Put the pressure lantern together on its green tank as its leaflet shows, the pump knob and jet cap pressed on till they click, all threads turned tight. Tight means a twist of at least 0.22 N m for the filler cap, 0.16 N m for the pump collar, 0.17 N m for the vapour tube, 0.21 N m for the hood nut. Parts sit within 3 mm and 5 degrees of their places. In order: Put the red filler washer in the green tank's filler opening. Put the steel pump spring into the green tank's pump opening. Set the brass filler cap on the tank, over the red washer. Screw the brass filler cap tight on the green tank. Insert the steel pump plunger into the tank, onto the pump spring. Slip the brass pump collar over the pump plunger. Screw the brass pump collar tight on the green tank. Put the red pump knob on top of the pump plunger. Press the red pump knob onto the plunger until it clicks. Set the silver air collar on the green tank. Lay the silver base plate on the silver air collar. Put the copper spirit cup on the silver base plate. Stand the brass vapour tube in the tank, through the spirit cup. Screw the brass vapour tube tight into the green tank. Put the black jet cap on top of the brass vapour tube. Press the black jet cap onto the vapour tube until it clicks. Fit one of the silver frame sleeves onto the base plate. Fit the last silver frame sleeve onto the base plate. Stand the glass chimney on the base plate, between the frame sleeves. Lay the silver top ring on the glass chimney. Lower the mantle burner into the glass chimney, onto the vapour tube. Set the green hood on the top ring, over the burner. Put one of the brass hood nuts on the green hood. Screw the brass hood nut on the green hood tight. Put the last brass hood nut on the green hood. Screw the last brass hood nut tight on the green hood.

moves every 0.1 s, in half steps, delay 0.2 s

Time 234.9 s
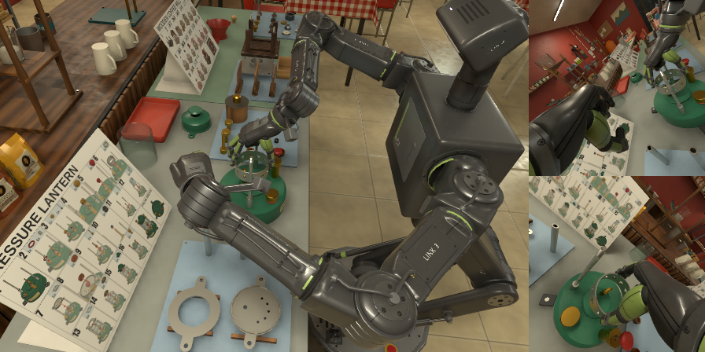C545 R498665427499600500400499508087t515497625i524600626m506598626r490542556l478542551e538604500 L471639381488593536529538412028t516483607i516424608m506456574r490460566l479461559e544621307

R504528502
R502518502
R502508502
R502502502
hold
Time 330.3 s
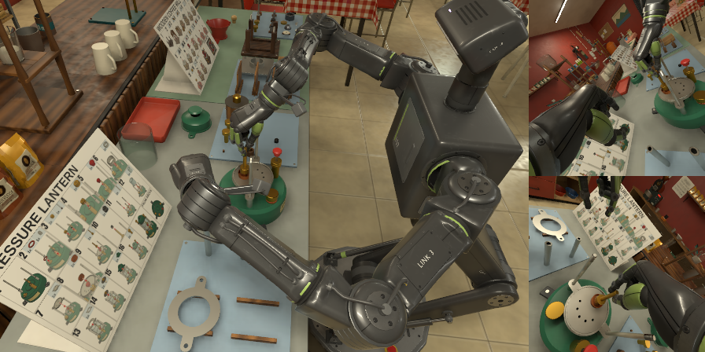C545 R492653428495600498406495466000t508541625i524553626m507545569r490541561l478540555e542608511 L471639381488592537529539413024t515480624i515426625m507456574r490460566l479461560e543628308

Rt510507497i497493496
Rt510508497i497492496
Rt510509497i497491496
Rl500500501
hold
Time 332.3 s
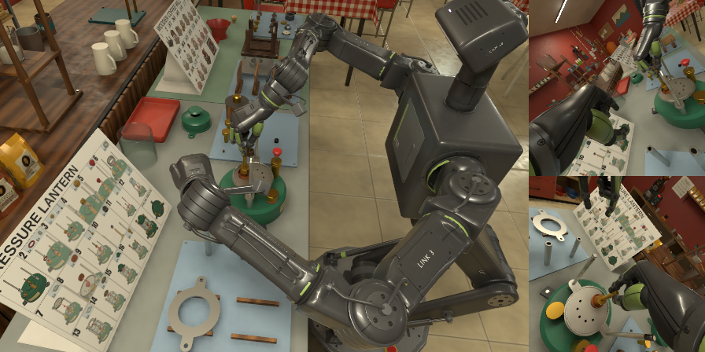C545 R492653427495600498406495465000t507540624i522553626m507545570r490541562l478540556e542608511 L471640381488592537529539413024t515480624i515426625m507456574r490460566l479461560e544628308

Rt510508497i497492497
hold
Rt510509496i498490496
hold
hold
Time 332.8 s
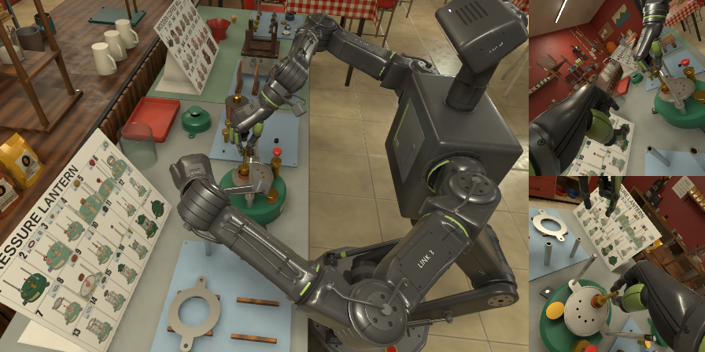C545 R492653427495600498406495465000t510538624i519555626m507545570r490541562l478540556e542608511 L471640381488592537529539413024t515480624i515426625m507456574r490460566l478461560e543628308

Rt505508498i501492497
Rt503501499i500499499
Rt503495500i500505500
Rt503495500
hold
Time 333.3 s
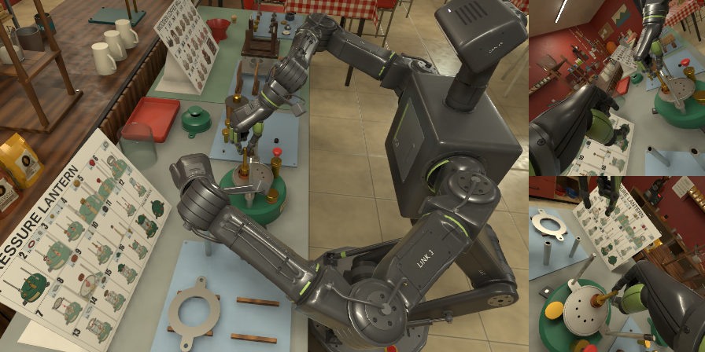C545 R492653428495600498406495466000t513537624i516556626m507545570r490541562l478540556e542608511 L471640381488592537529539413024t515480624i515426625m507456574r490460566l479461560e543628308

Rt500498500
Rt499499500
Rt500501500
Rt500500501m500500502r500500501
Ri499501499r500500502l501499503
hold
Rt499506500i500494500m499499503r500499503
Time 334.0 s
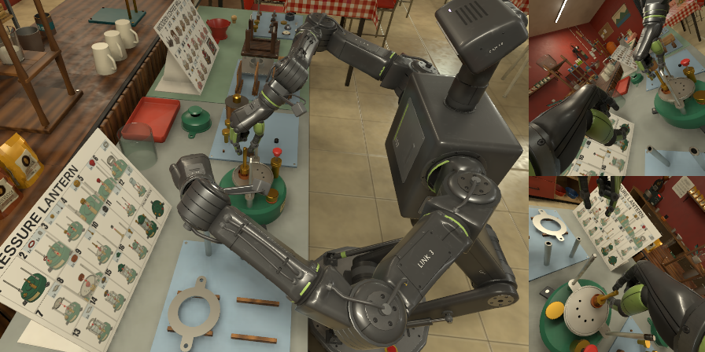C545 R492653428495600498406495466006t515532624i516561626m507545570r490541563l478540557e542608511 L471640381488592537529539413024t515480624i515426625m507456574r490460566l478461560e543628308

Ri501496500
Rt500506500i501494500m500499502
Rt500502499i500497499
Rt501506498i501493498m500500499r500500499l500500499
Rt501511496i502489496m500500497r500500497l500500497
Ri502489496
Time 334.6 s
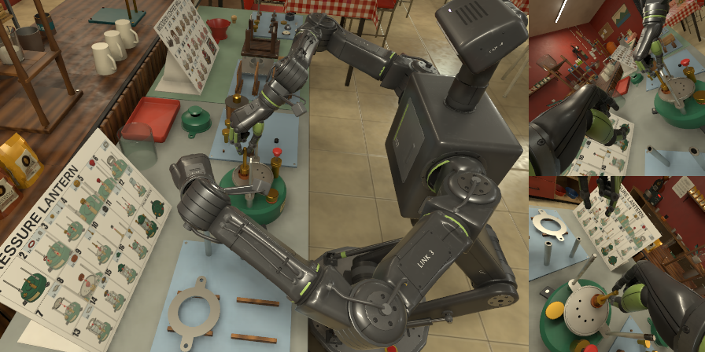C545 R492653428495600498406495466000t515536625i516558626m506544574r490540566l479539559e542608511 L471640381488592537529539413024t515480624i515426625m507456574r490460566l479461560e543628308

Ri502489496m500500497r500500497l501500497
Rm500500497r500500497
Rm500500497r500500497l501501498
Rm500500497r500500497l500500498
hold
Rm500500497r500501497l500500498
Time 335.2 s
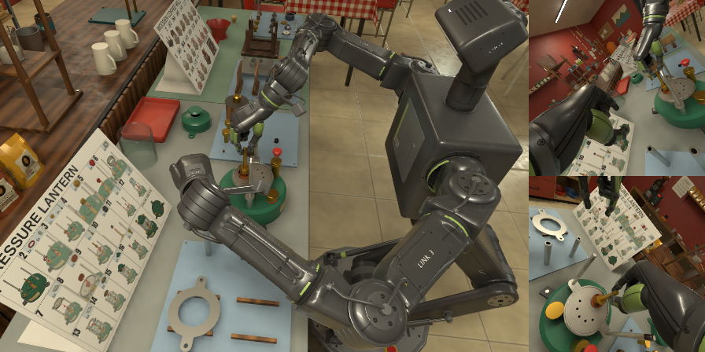C545 R492653428495600498406495466000t515537624i516557626m506544569r491540560l479540554e542608511 L471640381488592537529539413024t515480624i515426625m507456574r490460566l478461560e544628308

hold
Rm500500497l500501498
Rm500500497r499501498
hold
hold
Rt501511497m500501499r500502499l500501499
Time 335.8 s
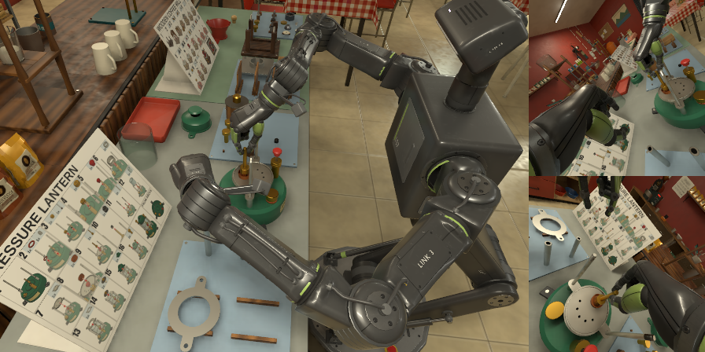C545 R492653428495600498406495466000t515537624i516557626m506544564r490541557l479541552e542608511 L471640381488592537529539413024t515480624i515426625m507456574r490460566l478461560e543628308

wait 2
Rt501507498i501493498m500500501r500499501l500499501
Rt500497500i501503500m500499502r500499502l500499502
Rt499495500i501505500m500499503r500499503
Rt496497500i504503500m500499503l501500502
Rt492500500i507500500r500499502l501500502
Rt490504500i508496500m500500502
Rt493506500i506494500r500500501
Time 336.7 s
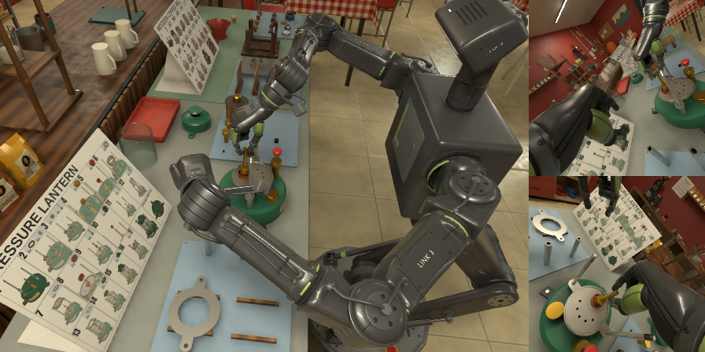C545 R492653428495600498406495466004t514533625i518561626m506544566r490542558l478541553e542608511 L471639381488592537529539413024t515480624i515426625m507456574r490460566l479461560e544628308

Rt499507499i501493499m500500502r500500501l500500501
Rt506509499i496491498r500500501
Rt510510498i495490497r500500501
Rt510506499i496494498l501499501
Rr500500501
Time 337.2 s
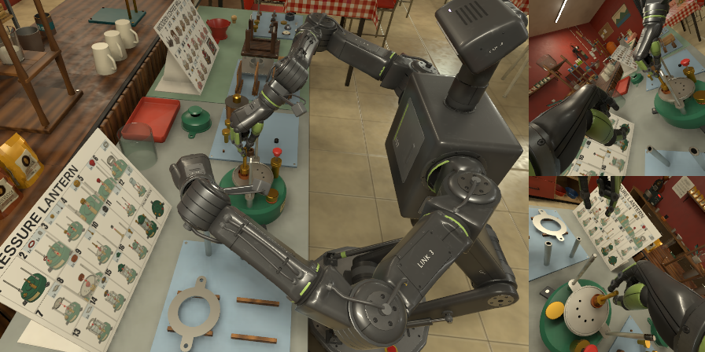C545 R492653428495600498406495465000t505540624i526554625m506544568r490541560l478541555e542608511 L471640381488592537529539413024t515480624i515426625m507456574r490460566l479461560e543628308

Rm500500501
Rt510507498i498493497
Ri497493497
Rt511508497i497492496
Rt511509497i497491496
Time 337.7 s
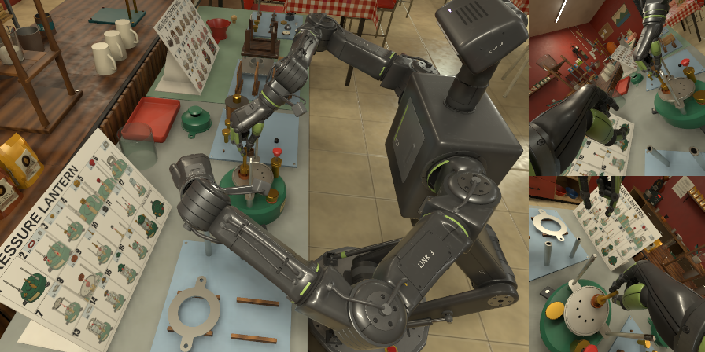C545 R492653428495600498406495465000t508540624i522554626m506544569r490541562l479540556e542608511 L471640381488592537529539413024t515480624i515426625m507456574r490460566l479461560e543628308

hold
hold
Rt506499500i498501500
Rt506496500i498504500
Rt505495500i499505500
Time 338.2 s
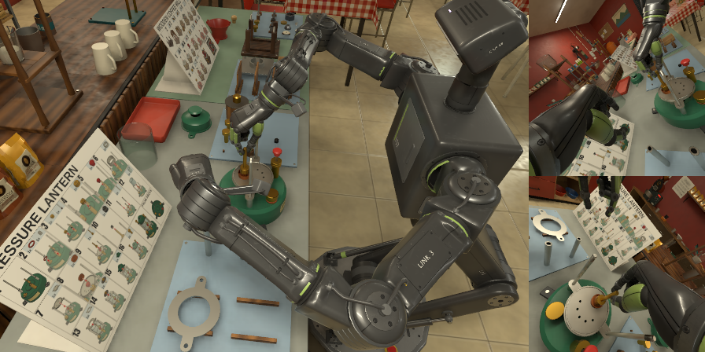C545 R492653428495600498406495465000t511537625i517556626m506544570r490541562l479540556e542608511 L471640381488592537529539413024t515480624i515426625m507456574r490460566l478461560e543628308

Rt499497500i501503500
Rt493499500i506501500
Rt489503500i509497500
Rt490506500i510495500
Rt496507500i505494500
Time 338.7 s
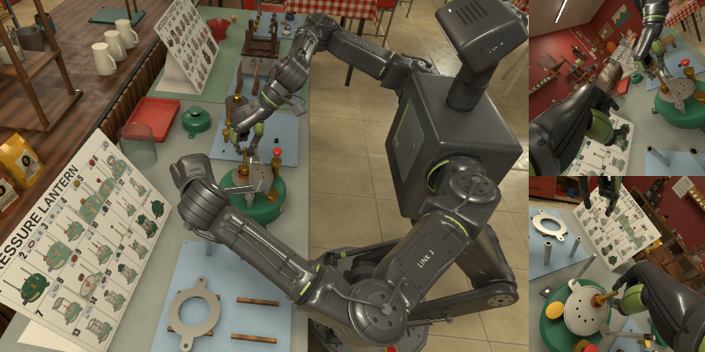C545 R492653428495600498406495466005t514532625i518561626m506544570r490541562l479540556e542608511 L471639381488592537529539413024t515480624i515426625m507456574r490460566l479461560e543628308

Rt503509499i499492498
Rt508510498i494489497
Rt509510498i495490497
Rt509505499i496494498
hold
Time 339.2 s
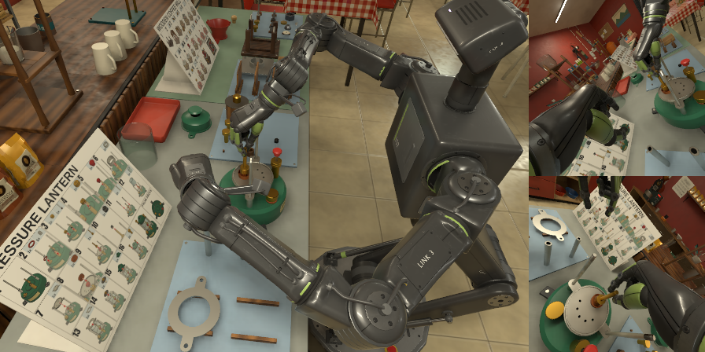C545 R492653428495600498406495466000t507541625i525553625m506544570r490541562l479540556e542608511 L471640381488592537529539413024t515480624i515426625m507456574r490460566l479461560e543628308

Rt510507498i497494497l500500501
hold
Rt510509497i497492496
Rt511509497
Ri498491496
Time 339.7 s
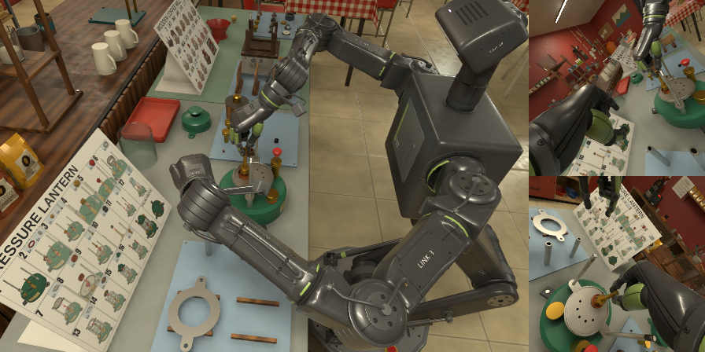C545 R492653427495600498406495465000t508539624i521554626m506544570r490541562l479540556e542608511 L471640381488592537529539413024t515480624i515426625m507456574r490460566l479461560e543628308

Rt510511497
hold
Rt506506498i500493498
Rt505499499i499501499
Rt505494500i498505500
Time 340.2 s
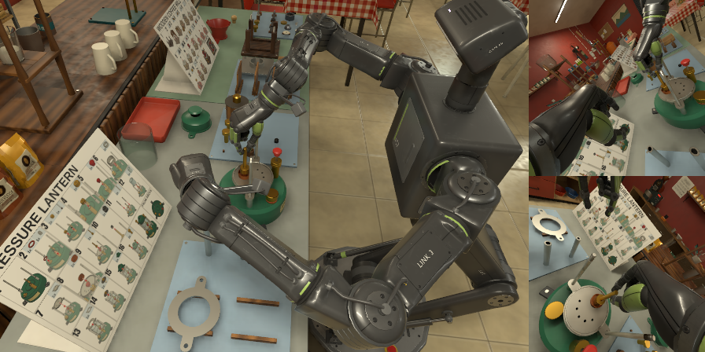C545 R492653428495600498406495466000t512538625i517556626m506544570r490541562l479540556e542608511 L471640381488592537529539413024t515480624i515426625m507456574r490460566l479461560e543628308

hold
Rt501497500i500503500
Rt499499500
Rt498500500i501501500
Rt501500500i499500500
Rt499500500m500500502r500500502l500500501
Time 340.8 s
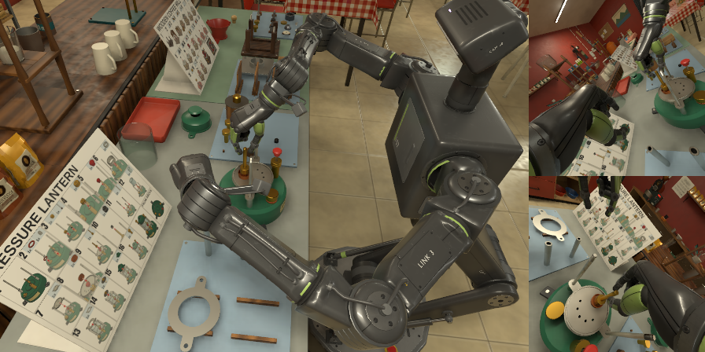C545 R492653428495600498406495465005t516532624i516561625m506544570r490541562l479540556e542608511 L471639381488592537529539413024t515480624i515426625m507456574r490460566l479461560e544628308

Ri499500500r500498503l500499502
Rt499500500m500500502r500499503l500499502
Rt500505500i501495500m500500503r500499503l500500502
hold
Rt500505500i501495500r500500501
Rt500502500i500499500
Rt500505498i500495498r500501499
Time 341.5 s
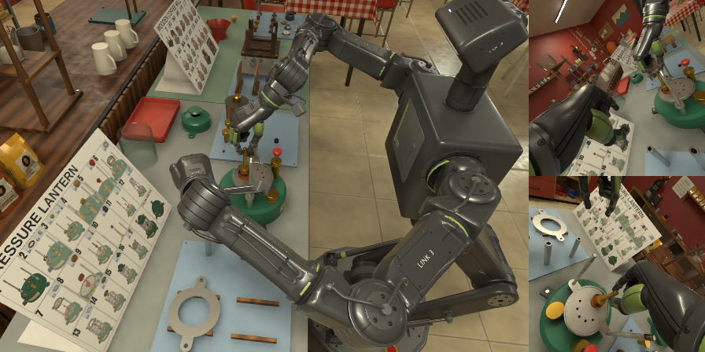C545 R492653428495600498406495466001t515535625i516558626m507544574r490540566l478539559e542608511 L471640381488592537529539413024t515480624i515426625m507456574r490460566l479461560e544628308

Rt501509497i501490497m500500497r500500497l501500497
Rt501510496i502489496
Rt501510497m500500497r500500497
Rm500500497r500500497l501500498
Rm500500497r500500497l501501498
Rm500500497r500500497l500500498
Rm500500497r500500497l500500498
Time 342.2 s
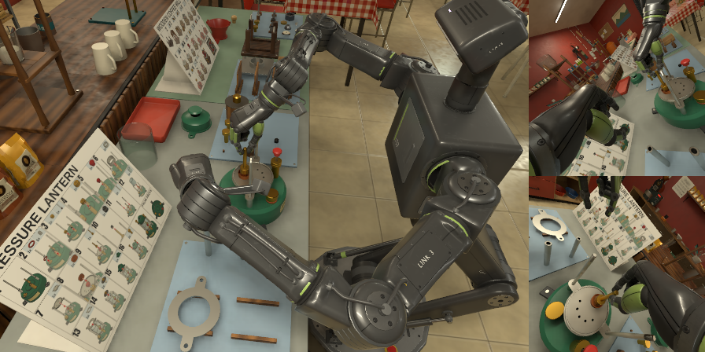C545 R492653428495600498406495466000t515537624i516557625m507544570r491540562l479539556e542608511 L471640381488592537529539413024t515480624i515426625m507456574r490460566l479461560e543628308

hold
Rt501510497m500500497r499501498l500501498
hold
Rm500500497r500501498l500501498
hold
hold
Rm500501499r499502499l500501499
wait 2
Rt501505498i501495498m500499502r500499501l500499501
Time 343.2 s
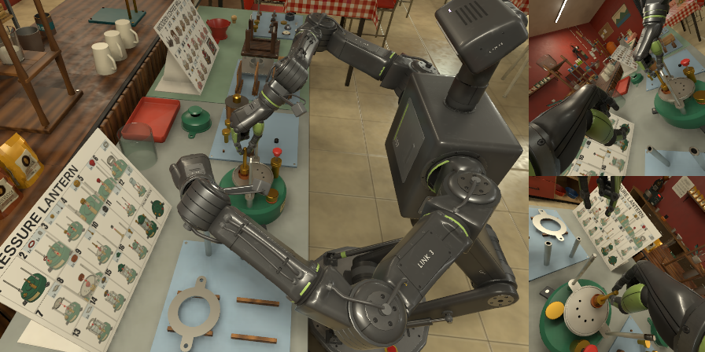C545 R492653428495600498406495466000t515537624i516557625m507545563r490542556l478541551e542608511 L471640381488592537529539413024t515480624i515426625m507456574r490460566l479461560e543628308

Rt500496500i500504500r501498502l501499502
Rt498495500i501504500m500499503r501499503l501499502
Rt495497500i504503500m500500503l501499502
Rt492501500i508499500r500500502l500500502
Rt491505500i509496500m500500502r500499502l500500502
Rt494506500i505495500
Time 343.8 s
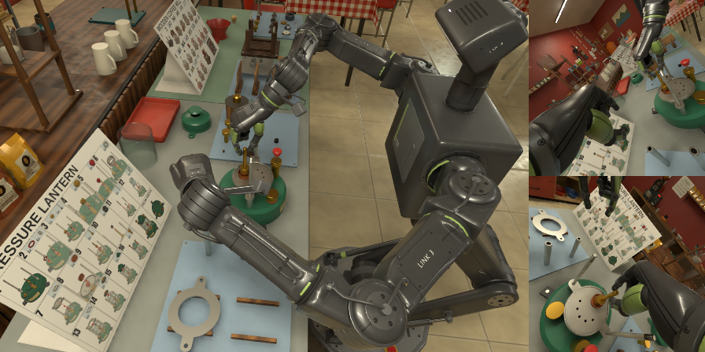C545 R492653428495600498406495466004t513533624i518560625m507544566r491541559l479540553e542608511 L471639381488592537529539413024t515480624i515426625m507456574r490460566l479461560e543628308

Rt500507500i500493499m500500501r500500501
Rt507509499i496491498m500500501r500500501
Rt509510498i495489497l500500501
Rt510506499i497494498m500500501
Ri497494498r500500501
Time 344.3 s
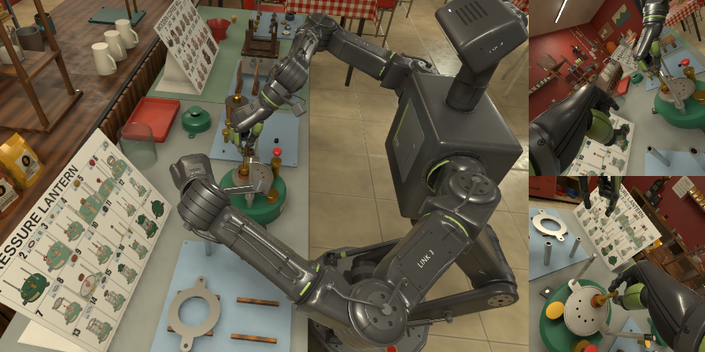C545 R492653428495600498406495466000t507541624i524553625m507544568r491540561l479540555e542608511 L471640381488592537529539413024t515480624i515426625m507456574r490460566l478461560e543628308

Ri497494497
Rt510507498i497493497
Rt510508497i497492496
Rt510509496
Rt510510496i498491496m500500501
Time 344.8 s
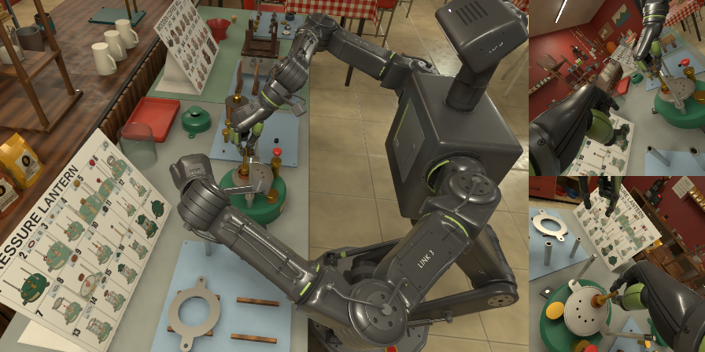C545 R492653428495600498406495465000t509539625i520555626m507544569r491540562l478540556e542608511 L471640381488592537529539413024t515480624i515426625m507456574r490460566l479461560e543628308

hold
hold
Rt505499500i499501500
Rt505496500i499504500
Rt503495500i499505500
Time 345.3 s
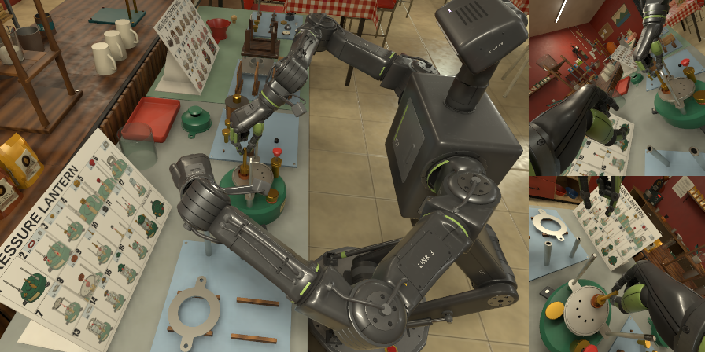C545 R492653428495600498406495465000t513537624i517556625m507544570r491540562l478540556e542608511 L471640381488592537529539413024t515480624i515426625m507456574r490460566l479461560e543628308

Rt498497500i502503500
Rt492500500i506500500
Rt489504500i510496500
Rt490506500i508495500
Rt497507499i503494499
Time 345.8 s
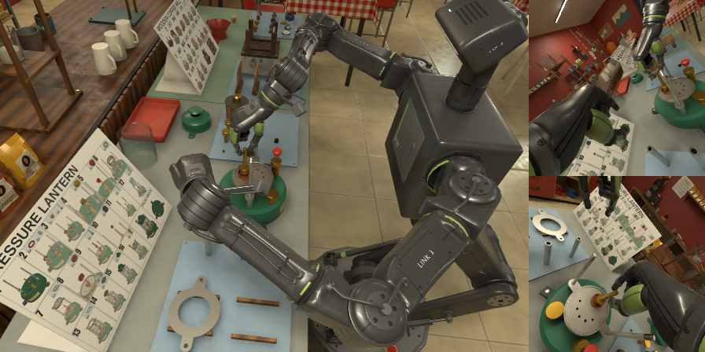C545 R492653428495600498406495466004t511533624i520561626m507544570r491540562l478540556e542608511 L471639381488592537529539413024t515480624i515426625m507456574r490460566l478461560e543628308

Rt504509499i497492498
Rt509510498i495489497
Rt510506499i496493498
hold
Rt509506499
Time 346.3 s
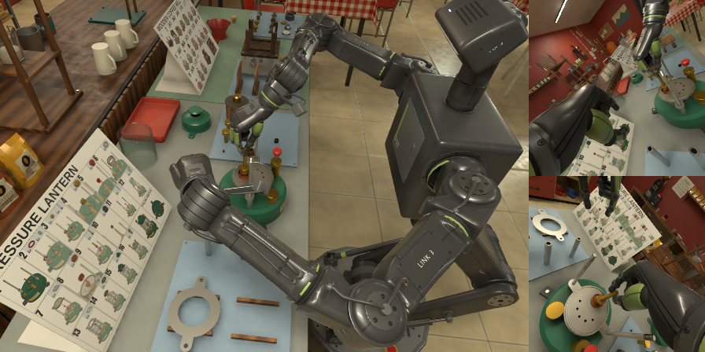C545 R492653428495600498406495466000t507541624i523553625m507544570r491540562l478540556e542608511 L471640381488592537529539413024t515480624i515426625m507456574r490460566l479461560e544628308

Rt509507498i497493497
Rt510508498
Rt510508497i497492496
Rt511509497i498491496
Rt510510496i498490496
hold
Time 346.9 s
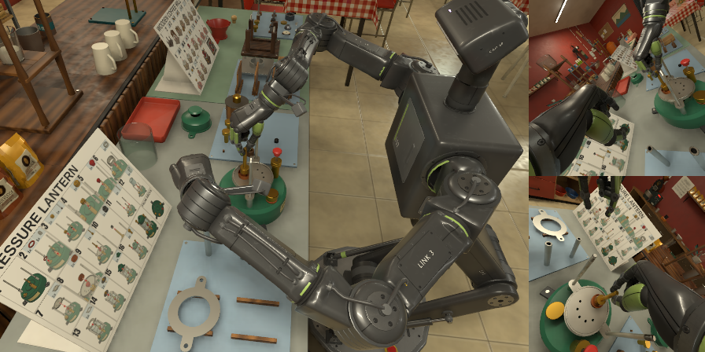C545 R492653427495600498406495465000t509539624i520555625m507544570r491540562l478540556e542608511 L471640381488592537529539413024t515480624i515426625m507456574r490460566l479461560e544628308

Rt506510497
Rt506505498i501495498
Rt505498500i500502500
Rt505495500i499505500
hold
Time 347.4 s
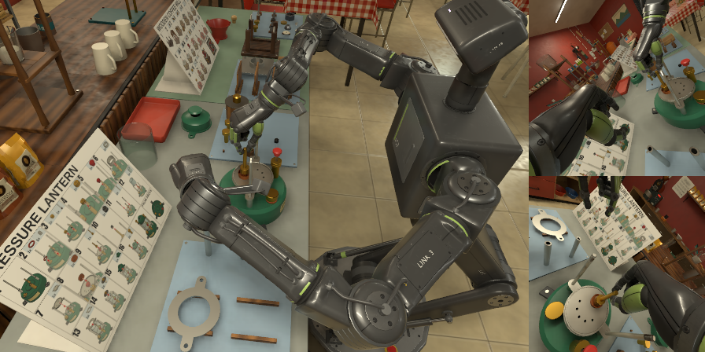C545 R492653428495600498406495466000t512537624i516556625m507544570r491540562l478540556e542608511 L471640381488592537529539413024t515480624i515426625m507456574r490460566l478461560e543628308

Rt500497500
Ri501501500
Rt498500500
Rt500501500i499500500
Rt499500500i499500500m500500502r500500502l500500501
Rr499501503l500500502
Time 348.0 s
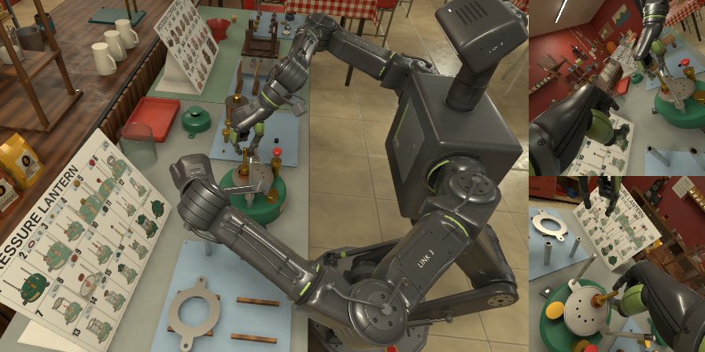C545 R492653428495600498406495466005t516532624i516561625m507544570r491540562l478540556e542608511 L471640381488592537529539413024t515480624i515426625m507456574r490460566l479461560e544628308

Rt499501500i500498500m499500504r499500504l501499504
Rt500504500i501495500
hold
Rt500504500i501495500
Rt499500500i500499500
Rt500503499i500495498m500500499r500500499l500500499
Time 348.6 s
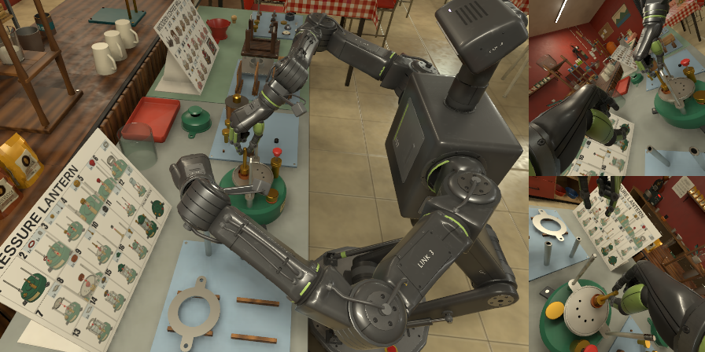C545 R492653428495600498406495466001t515535624i516558626m506544574r490540567l479539560e542608511 L471640381488592537529539413024t515480624i515426625m507456574r490460566l479461560e544628308

Rt501508497i501491496m500500497r500500497l500500497
Rt501509497i502489496
Rt501509497m500500497r500500497l501500497
Rm500500497r500500497
Rm500500497r500500497l501501498
Rm500500497r500500497l500500498
hold
Rm500500497r500501497l500500498
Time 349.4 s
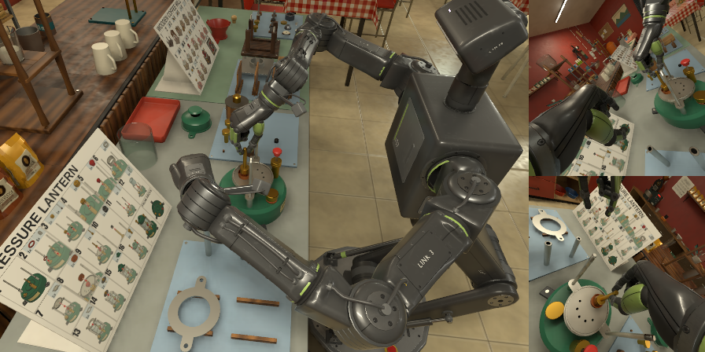C545 R492653428495600498406495466000t515537624i516557625m506544569r490540561l479540555e542608511 L471640381488592537529539413024t515480624i515426625m507456574r490460566l479461560e543628308

hold
Rm500500497r500501498l500501498
hold
Rm500500497r500501498l500501499
hold
hold
Rr499501499l500501499
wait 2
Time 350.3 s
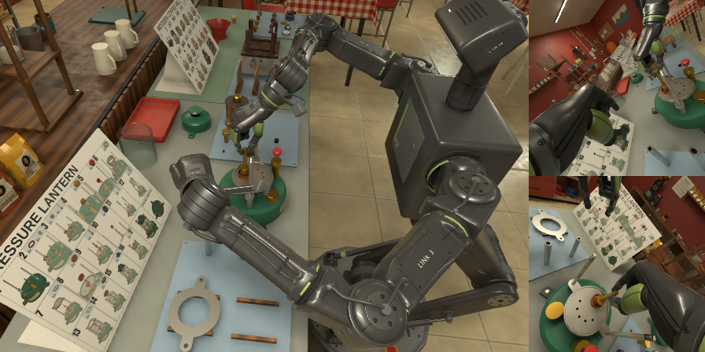C545 R492653428495600498406495466000t515537624i516557625m506545563r490542556l478542551e542608511 L471640381488592537529539413024t515480624i515426625m507456574r490460566l478461560e544628308

Ri501492497m500500501r500500501l500500501
Rt500498500i500502500m500500502r500499502l500499502
Rt499495500i501505500m500500503r500499503
Rt496496500i503503500l501499502
Rt493500500i507500500m500500502r500500502
Rt491504500i509497500m500500502l501500502
Rt492505500i507495500r500500502
Rt498506500i502494500m500500502
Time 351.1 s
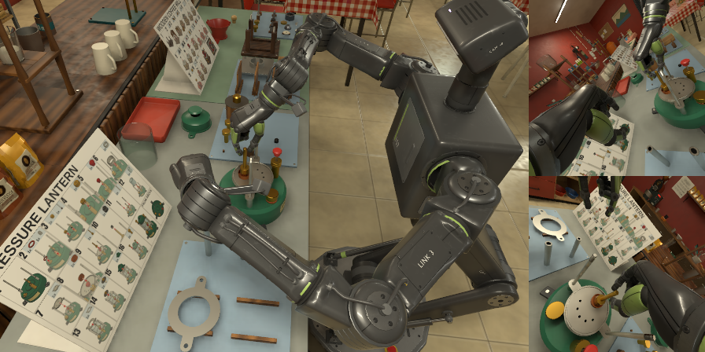C545 R492653428495600498406495465005t513533624i519560625m506545566r490541559l478541553e542608511 L471639381488592537529539413024t515480624i515426625m507456574r490460566l478461560e544628308

Rt505509499i497491498
Rt509511498i494489497
Rt510506499i496493498l500500501
Ri497494498r500500501
hold
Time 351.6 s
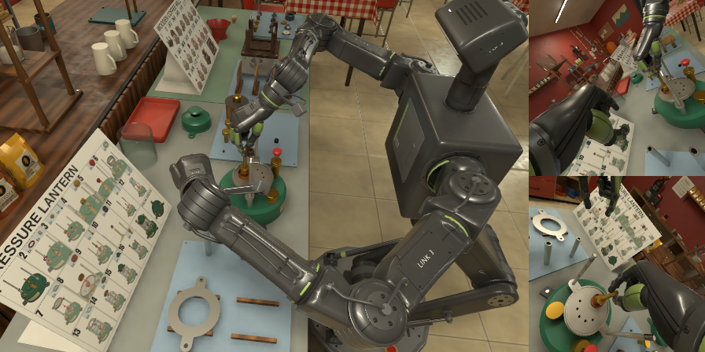C545 R492653428495600498406495466000t507541624i524552625m506544568r490541561l478541555e542608511 L471640381488592537529539413024t515480624i515426625m507456574r490460566l479461560e543628308

Rt509507498i497493497
Rt510508497i497493496m500500501
Ri497492496
Rt510509496i497491496
Rt510510496
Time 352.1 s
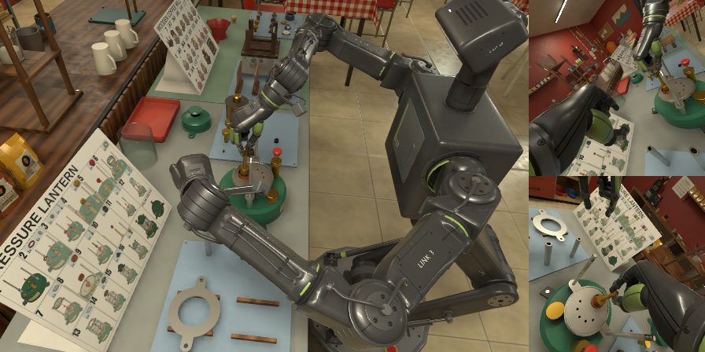C545 R492653427495600498406495465000t508539624i521554626m506544569r490541562l478541556e542608511 L471640381488592537529539413024t515480624i515426625m507456574r490460566l479461560e543628308

hold
Rt506499500i499501500
Rt505497500i499504500
Rt504495500i499505500
Rt499497500i501503500
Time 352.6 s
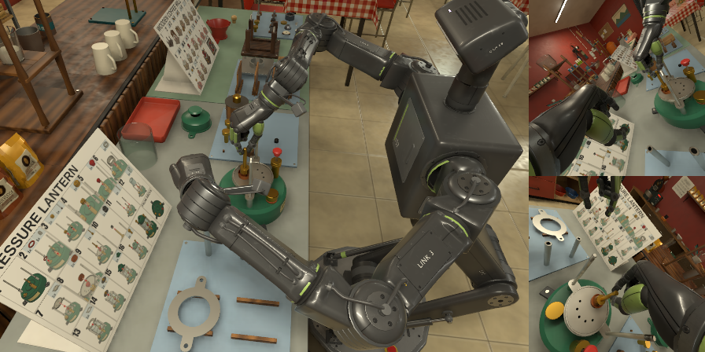C545 R492653428495600498406495466000t513537624i516557626m506545569r490541562l478541556e542608511 L471640381488592537529539413024t515480624i515426625m507456574r490460566l479461560e543628308

Rt494499500i506501500
Rt489503500i509498500
Rt489505500i509495500
Rt495506500i505494500
Rt502508499i499492498
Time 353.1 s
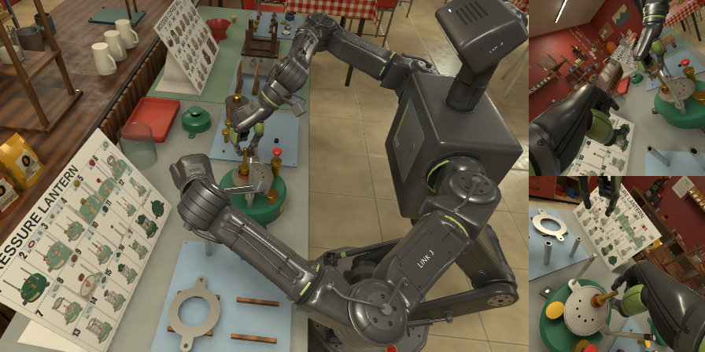C545 R492653428495600498406495466004t510533624i522560626m506545570r490541562l478541556e542608511 L471639381488592537529539413024t515480624i515426625m507456574r490460566l479461560e543628308

Rt508510499i495490497
Rt509510498i495490497
Rt509506499i497494498
hold
Rt510506498i497494497
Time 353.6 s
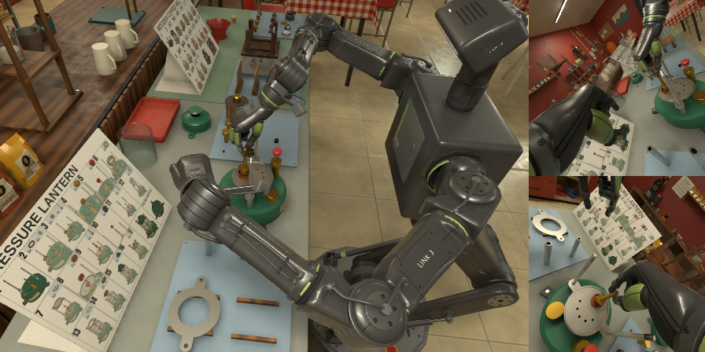C545 R492653428495600498406495465000t507541624i523553625m506545569r490541562l478541556e542608511 L471640381488592537529539413024t515480624i515426625m507456574r490460566l479461560e544628308

Ri497493497
Rt511508497i497492496
Ri497491496
Rt510510496
hold
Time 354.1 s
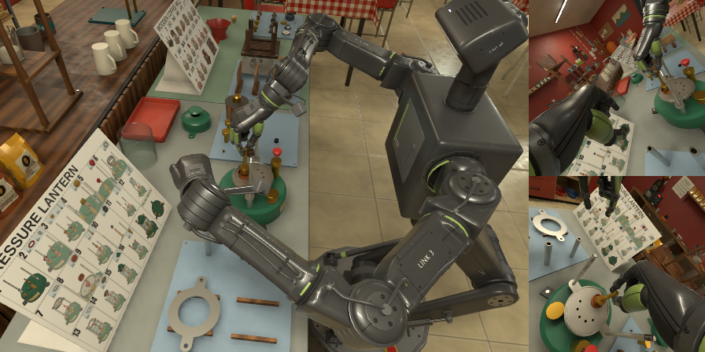C545 R492653427495600498406495465000t509539624i520555626m506545569r490541562l478541556e542608511 L471640381488592537529539413024t515480624i515426625m507456574r490460566l479461560e544628308

Rt508511496
Rt505507497i500492497
Rt505500499i500500499
Rt505495500i499505500
hold
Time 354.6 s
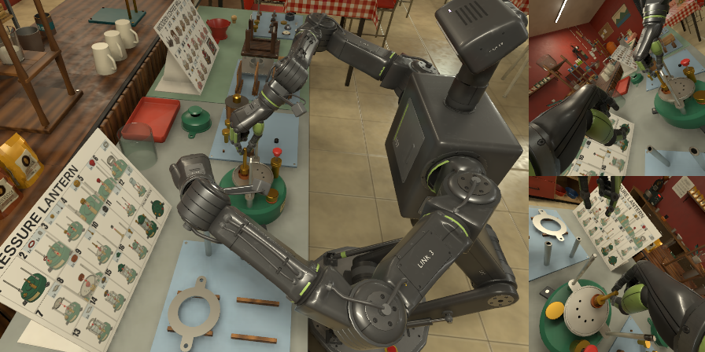C545 R492653428495600498406495465000t513537624i516556625m506545569r490541562l478541556e542608511 L471640381488592537529539413024t515480624i515426625m507456574r490460566l479461560e543628308

Rt500497500
hold
Rt498499500i501501500
Rt501500500i499500500
Rt500500501i499500500m500500502r500500501l500500501
Rt499500501i499501500m500499504r500500502l500500502
Rm500499504
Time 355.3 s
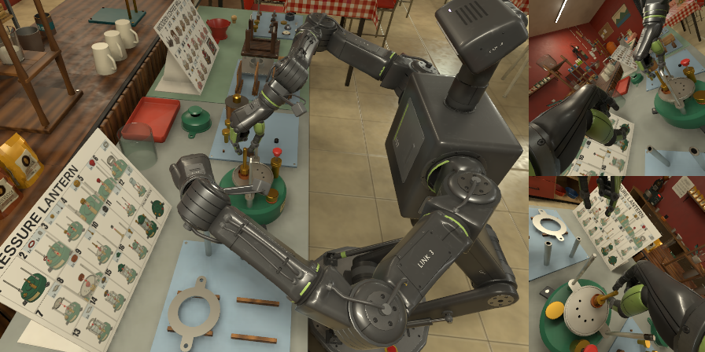C545 R492653428495600498406495466006t516532624i516561625m506545570r490541562l478541556e542608511 L471640381488592537529539413024t515480624i515426625m507456574r490460566l479461560e543628308

Rt499504500i501495500r500499503l501498503
Rt500505500i501495500
Rt500505500i501495500
Rt500504500i500499500
Rt500502499i500496499
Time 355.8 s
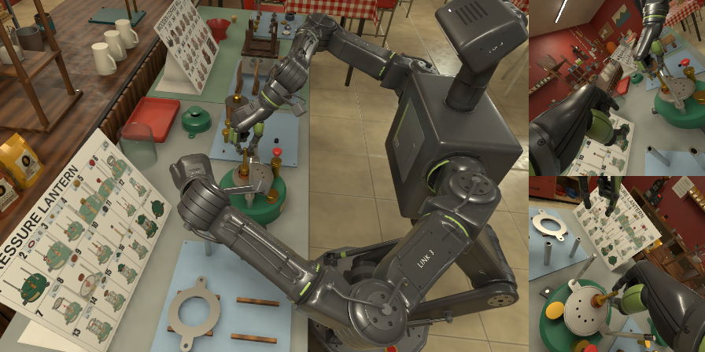C545 R492653428495600498406495466001t515535624i516558626m506543574r490540566l479539560e542608511 L471640381488592537529539413024t515480624i515426625m507456574r490460566l479461560e544628308

Rt500506497i501492497m500500498r500500498l500501498
Rt501509497i502489496m500500497r500500497l501500497
Rt501509497m500500497r500500497l501500497
Rm500500497r500500497l501501497
Rt501509497m500500497r500500497l501500498
Rm500500497r500500497l500500498
Rm500500497r500501497l500500498
hold
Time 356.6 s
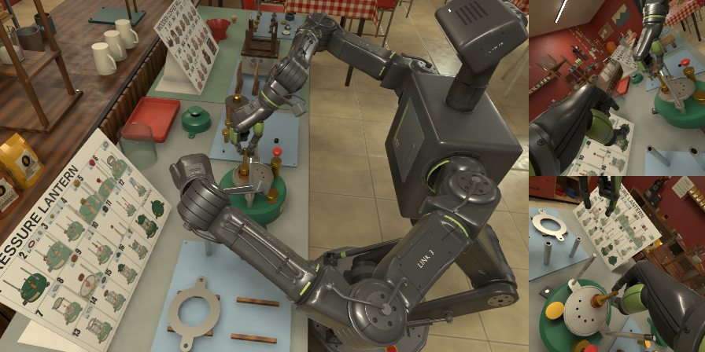C545 R492653428495600498406495466000t515537624i517557625m506544569r490540561l479540555e542608511 L471640381488592537529539413024t515480624i515426625m507456574r490460566l479461560e544628308

Rm500500497r500501497l500501498
hold
Rm500500497r500501498l500501498
hold
hold
Rm500501499r499502499l500501500
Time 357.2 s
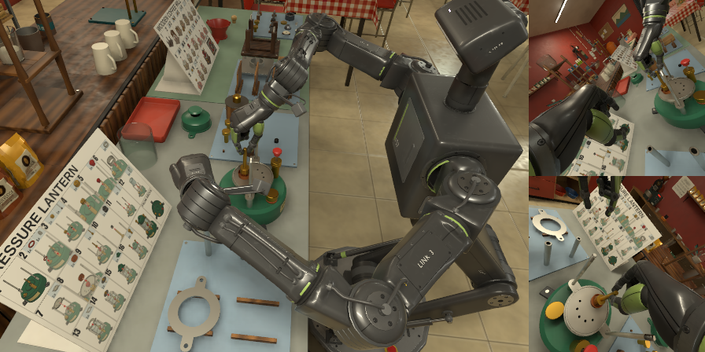C545 R492653428495600498406495466000t515537624i517557625m506544564r490542557l478541551e542608511 L471640381488592537529539413024t515480624i515426625m507456574r490460566l479461560e544628308

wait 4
Rt501506498i501494498m500500501r500500501l500500501
Rt500496500i501504500m500500502r500499502
Rt499495500i501505500m500500503r500499502l500499502
Rt495497500i504503500r500499502l501499502
Rt492501500i507499500m500500502r500500502
Rt490505500i508495500m500499502l501500502
Rt494506500i506494500r500500501
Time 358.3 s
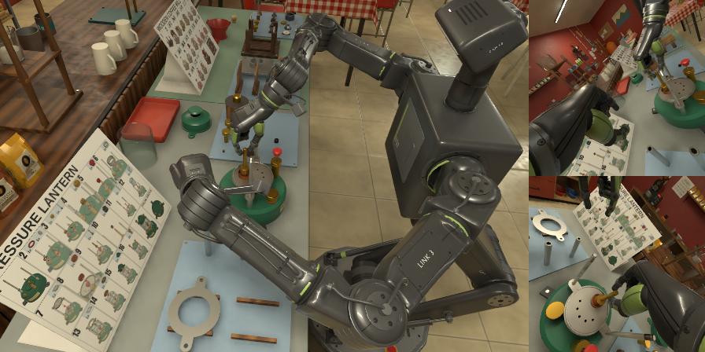C545 R492653428495600498406495466005t514533624i519561625m506545565r490542558l478541553e542608511 L471639381488592537529539413024t515480624i515426625m507456574r490460566l479461560e544628308

Rt500507500i501494499m500500502r500500501
Rt506509499i496491498
Rt509510498i494489497r500500501l500500501
Rt510506499i496494498
hold
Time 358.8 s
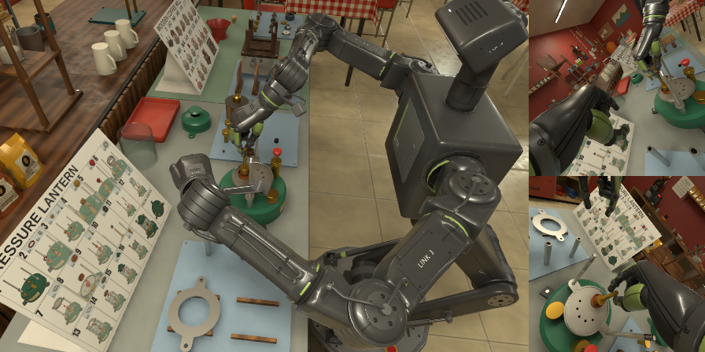C545 R492653428495600498406495466000t507541624i525553625m506544568r490542560l478541555e542608511 L471640381488592537529539413024t515480624i515426625m507456574r490460566l479461560e543628308

Rt510506498i498494497
Ri497493497m500500501
Rt510508497
Ri497492496
Rt510509496i497491496
